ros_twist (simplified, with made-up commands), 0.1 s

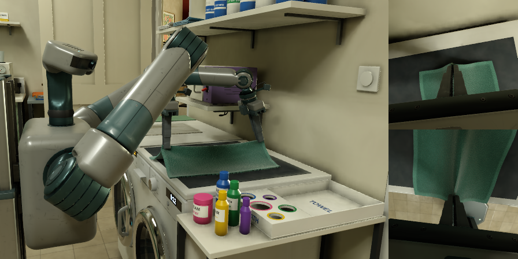R 419 217 145, 0 -1 -100, -2 -100 1, 4. L 818 210 147, 34 -1 -94, -2 -100 0, 4. Base. Camera 23 -977 452, 38 90 -19, 92 -38 3

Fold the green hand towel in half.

right_twist: {linear: {x: -0.048, y: -0.016, z: 0.188}, angular: {x: 0.00, y: 0.00, z: 0.00}}
right_gripper: {position: 0.000}
left_twist: {linear: {x: -0.047, y: 0.006, z: 0.190}, angular: {x: 0.00, y: 0.00, z: 0.00}}
left_gripper: {position: 0.000}
cmd_vel: {linear: {x: 0.000, y: 0.000}, angular: {z: 0.00}}
